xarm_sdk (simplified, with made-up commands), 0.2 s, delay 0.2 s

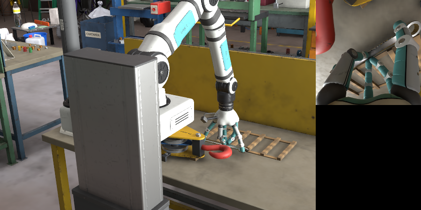R 546 -19 38, 0 0 -100, 100 1 0, 9, tips 0 -13 145, 90 -29 145, 6 10 145, -7 11 145, -91 -29 145. Base. Camera -917 -789 833, 74 57 -35, 59 -80 -4
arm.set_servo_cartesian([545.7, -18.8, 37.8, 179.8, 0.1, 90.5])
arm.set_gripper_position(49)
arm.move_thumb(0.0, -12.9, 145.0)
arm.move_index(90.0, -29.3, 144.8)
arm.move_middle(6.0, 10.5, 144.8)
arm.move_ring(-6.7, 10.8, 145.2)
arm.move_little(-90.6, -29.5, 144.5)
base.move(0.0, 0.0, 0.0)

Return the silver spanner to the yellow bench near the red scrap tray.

arm.set_servo_cartesian([586.1, -16.3, 52.2, 179.9, 0.1, 90.2])
arm.set_gripper_position(0)
arm.move_thumb(0.0, 0.0, 137.0)
arm.move_index(90.1, -29.4, 144.6)
arm.move_middle(0.1, 0.5, 137.7)
arm.move_ring(-1.3, 1.3, 138.9)
arm.move_little(-90.2, -29.4, 144.6)
base.move(-0.2, 0.0, 0.0)
